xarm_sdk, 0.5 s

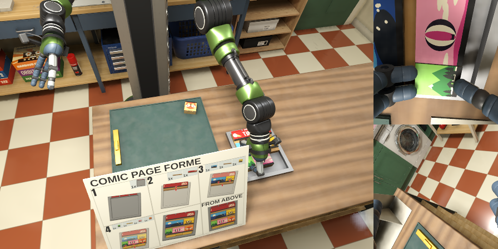R 472 -212 257, 81 -18 -56, -51 -69 -51, 126, tips 0 -75 146, 12 74 147, -12 74 147. L 603 470 26, 1 1 -100, 96 27 1, 38, tips 0 27 129, 12 -27 131, -12 -27 131. Base. Camera 966 219 794, -56 2 -83, -2 100 4
right.set_servo_cartesian([472.2, -211.6, 256.5, -137.5, -40.7, -66.9])
right.set_gripper_position(850)
right.move_thumb(0.0, -74.9, 145.6)
right.move_index(11.5, 73.6, 146.7)
right.move_middle(-11.5, 73.6, 146.7)
left.set_servo_cartesian([603.0, 470.0, 25.8, 179.4, -0.3, 105.5])
left.set_gripper_position(254)
left.move_thumb(0.0, 27.5, 129.0)
left.move_index(11.5, -27.3, 130.6)
left.move_middle(-11.5, -27.3, 130.6)
base.move(0.0, 0.0, 0.0)

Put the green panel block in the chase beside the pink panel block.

right.set_servo_cartesian([472.1, -211.7, 256.5, -137.5, -40.7, -66.9])
left.set_servo_cartesian([600.7, 469.9, 26.1, 179.4, -0.3, 105.5])
left.set_gripper_position(155)
left.move_thumb(0.0, 24.6, 128.0)
left.move_index(11.5, -24.7, 130.1)
left.move_middle(-11.5, -24.7, 130.1)
base.move(-0.2, -0.2, 0.0)
